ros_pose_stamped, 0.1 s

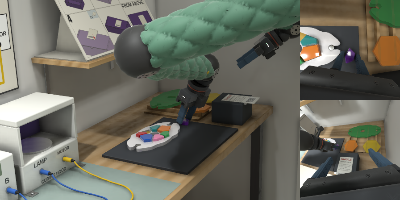R 496 -382 188, 77 24 -59, 21 -97 -11, 110. L 650 -207 30, 39 -17 -90, -40 -92 -1, 35. Camera 175 1313 578, 35 -89 -29, -93 -35 -4
right_pose: {position: {x: 0.4965, y: -0.3822, z: 0.1880}, orientation: {x: -0.890, y: -0.069, z: -0.440, w: 0.098}}
right_gripper: {position: 0.1100}
left_pose: {position: {x: 0.6504, y: -0.2066, z: 0.0302}, orientation: {x: 0.955, y: -0.202, z: 0.216, w: 0.042}}
left_gripper: {position: 0.0349}

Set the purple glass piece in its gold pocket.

right_pose: {position: {x: 0.4965, y: -0.3824, z: 0.1878}, orientation: {x: -0.890, y: -0.070, z: -0.440, w: 0.098}}
left_pose: {position: {x: 0.6504, y: -0.2068, z: 0.0290}, orientation: {x: 0.955, y: -0.200, z: 0.214, w: 0.045}}
left_gripper: {position: 0.0036}
